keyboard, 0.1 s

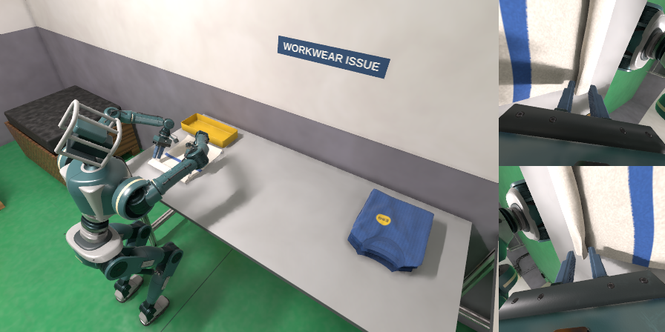R -342 1074 1187, -38 75 -55, 43 67 61, 26. L -550 1078 1324, -37 77 -52, -44 -64 -63, 26. Base. Camera 1923, 0 66 75, 100 0 0

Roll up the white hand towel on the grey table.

R> a2 r3 s1 i3 l2 z3 L> a1 r3 s1 i3 l2 z3
